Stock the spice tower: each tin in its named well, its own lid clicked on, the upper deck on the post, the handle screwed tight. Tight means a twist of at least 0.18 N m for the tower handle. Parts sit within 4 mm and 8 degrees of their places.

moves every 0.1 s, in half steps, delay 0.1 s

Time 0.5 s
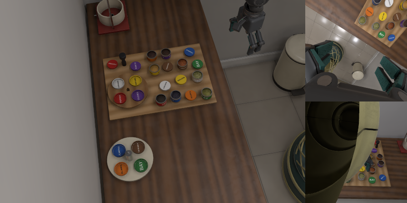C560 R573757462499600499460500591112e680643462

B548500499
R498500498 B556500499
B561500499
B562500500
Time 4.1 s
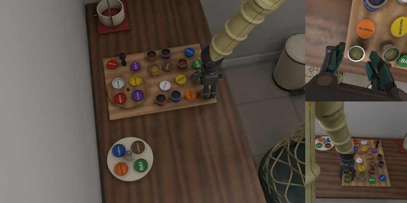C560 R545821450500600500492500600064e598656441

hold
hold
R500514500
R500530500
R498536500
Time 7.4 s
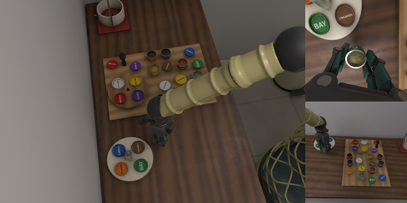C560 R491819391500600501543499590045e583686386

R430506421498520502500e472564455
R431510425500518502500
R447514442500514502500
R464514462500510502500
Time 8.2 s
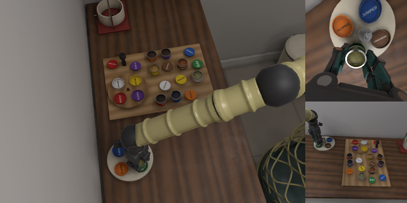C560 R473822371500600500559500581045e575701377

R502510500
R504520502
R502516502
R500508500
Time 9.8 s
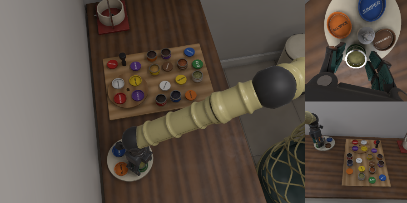C560 R473828371500600500559500581063e574704377

R502458502
R507442512500498500500
R515436527500496500500
R526452553500492500500e525452519
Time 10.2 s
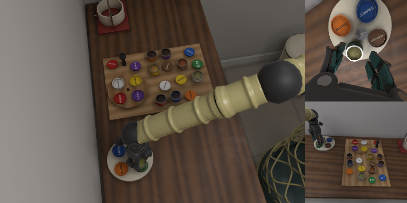C560 R474817374500600500557500582063e578696380

R537472576500488500500e523450529
R544490588502486498500e514450543
R546500592502484498500e510452550
R546506592500484500500e506458550
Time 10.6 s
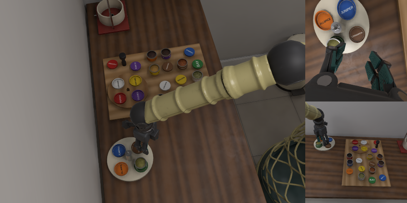C560 R483813392500600500549500587063e581685388

R546508590500486500500
R546506590500486498500
R546508592502486498500
R546508592502486500500
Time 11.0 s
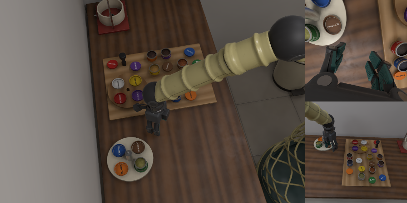C560 R493815412500600500539500592063e582677401

R546506590500484500500
R546506590500484498500
R546510592502486498500
R544512590502486500500
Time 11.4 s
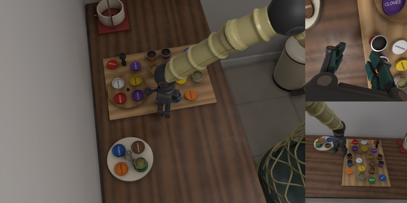C560 R503818432500600500528500596063e583670417

R542512584500486500500
R535514566500488498500
R524516545500492498500
R509510520
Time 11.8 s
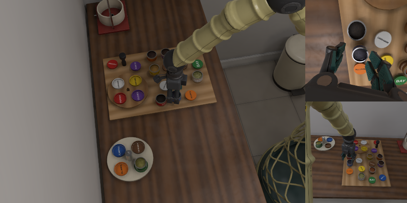C560 R510821447500600499519501598063e582668430

R504502504502500500500
R502498500
hold
R500502500
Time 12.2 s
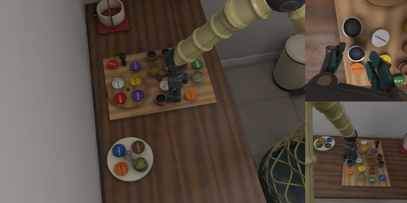C560 R511821448500600500519500598063e582668430

R500514500
R500526500
R500532500
R500530500
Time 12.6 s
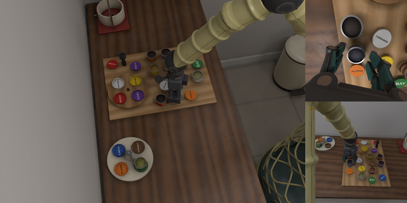C560 R511826448500600500519500598063e579670431

R502518500
hold
hold
hold
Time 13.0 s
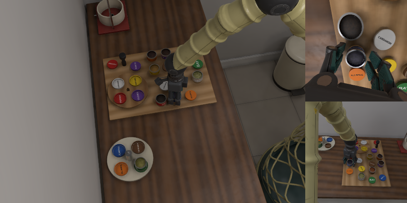C560 R511828448500600500519500598064e577672431

R500500500500500500469
hold
hold
hold
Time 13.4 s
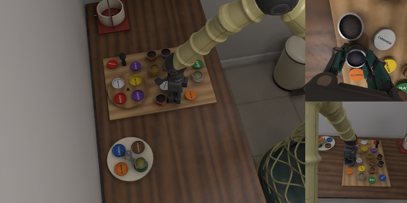C560 R511828448500600500519500598046e577672431

R500496498
R500476498
R500454498e529478487
R494434494e539472480
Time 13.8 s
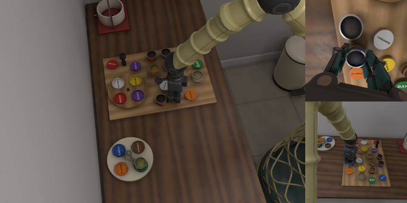C560 R511824448500600500519500598045e581669430

R485424483500502500500
R462438460500508500500
R441460441500512500500
R427486429500514498500
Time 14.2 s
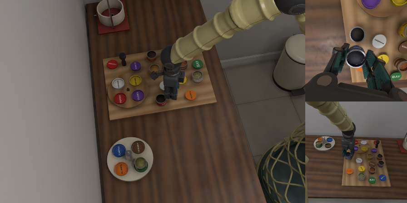C560 R503811440500600500524500597045e585667422

R423498422500516500500
R423502422500516502500
R425502425500514502500
R425504425500514502500
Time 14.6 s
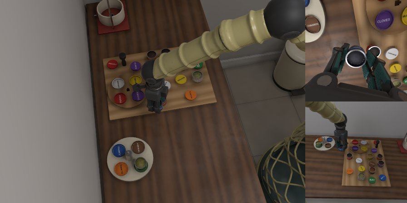C560 R488810426501600500534500594045e580674412

R423506424500516502500e468556449
R423504422500516502500e468558450
R423504422500514502500e466560458
R425506425498514502500e464564464
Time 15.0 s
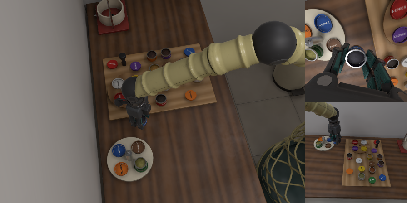C560 R470811407501600501546499589045e571690398

R425512427498516502500
R427524429500516502500
R433534435500514502500
R450540452498512502500
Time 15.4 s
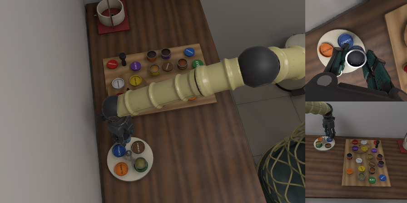C560 R454816391501600501555499583045e563707392

R471536473498508502500
R488522489
hold
hold
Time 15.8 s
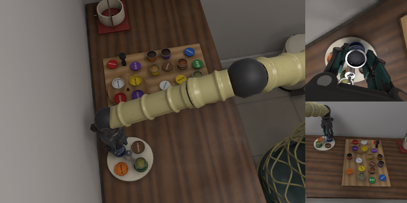C560 R450822387500600500558500581045e559713391

hold
R498512500
R498524500
R500520502
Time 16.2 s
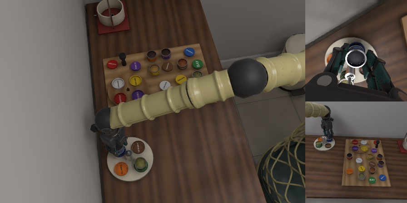C560 R450823387500600500558500581045e559713391

R500506502
R502506500
R502516498
R500516500
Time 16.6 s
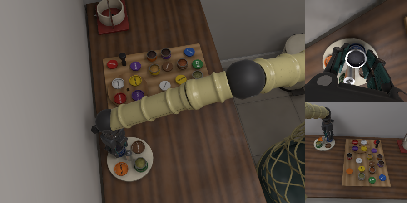C560 R450826387500600500558500581045e558715391

hold
hold
hold
R500500498500500500518
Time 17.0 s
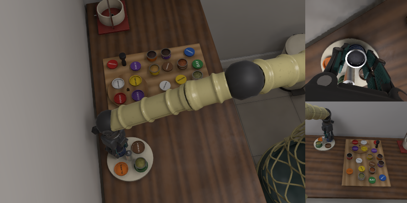C560 R450828388500600500558500581045e558716391

hold
hold
hold
R502496500
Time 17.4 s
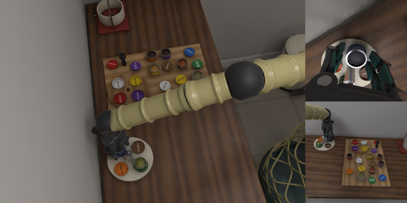C560 R450828387500600500558500581064e558716391

R502476500
R502452502
R513436515500496500500
R529434533500490500500
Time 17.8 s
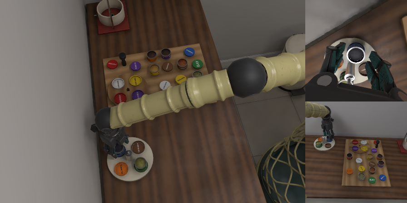C560 R451819389500600500557500582064e560710392

R545456558500480500500e533430518
R560480579500472500500e533428530
R568498587502470498500
R572506589502468498500
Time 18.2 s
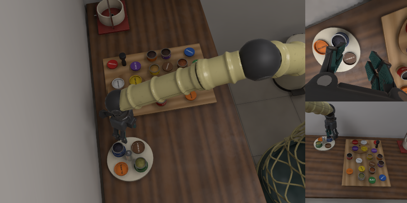C560 R463814404500600500541500591064e567695399

R572510587500468498500
R572510587500468498500
R570510587500468500500
R570512587500468500500
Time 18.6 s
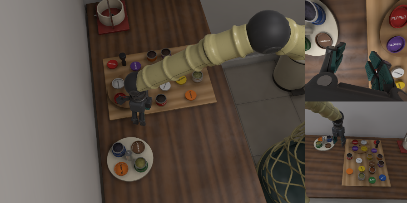C560 R478816424499600499518501598064e572682413

R570512585502470498500
R566514581502472498500
R553518564500476498500e508480552
R536518546500482498500e502490536
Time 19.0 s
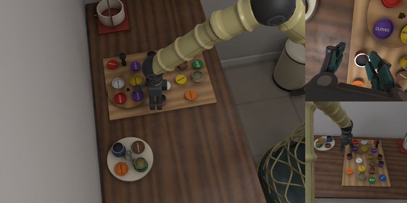C560 R491819439500600500499500600064e574676425

R517510523
hold
R500498500502500500500
hold
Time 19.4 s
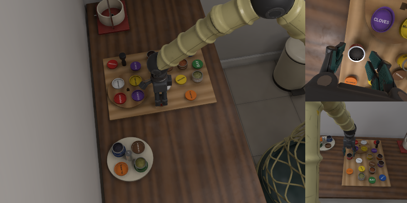C560 R494821444500600500493500600064e575674430

R502502500500500500500
R502514502
R500526502
R500534500
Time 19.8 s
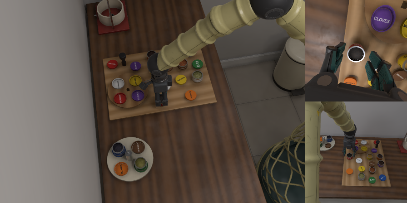C560 R495824444500600500493500600063e573676431

R500532500
R502518500
hold
hold
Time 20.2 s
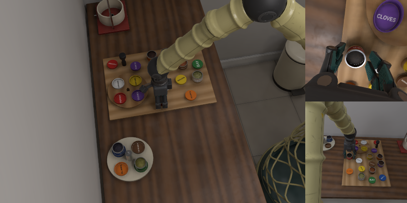C560 R495829444500600500493500600064e571678431

R500498498
hold
hold
R502498500500500500468
hold
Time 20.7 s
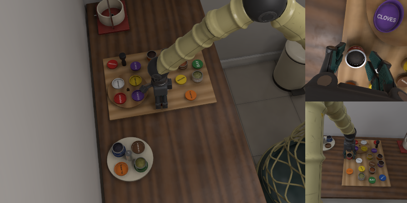C560 R495829444500600500493500600064e571678431

hold
hold
hold
hold
